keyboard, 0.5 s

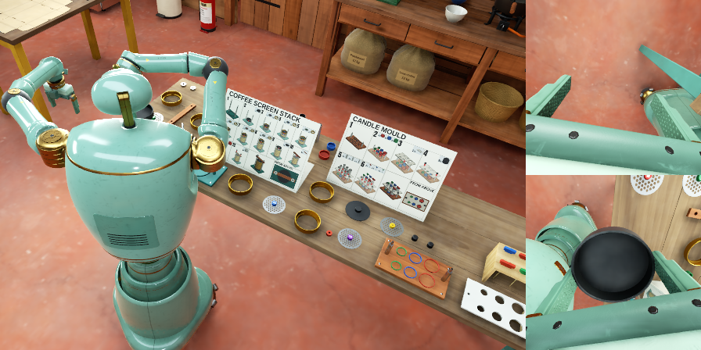R -398 1022 1235, 1 100 0, 17 0 99, 98. L -801 1209 1462, -1 100 0, 95 1 -30, 110. Base. Camera 1290, 5 74 67, 100 -7 0

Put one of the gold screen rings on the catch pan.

R> x10 B 13 40 -12.4
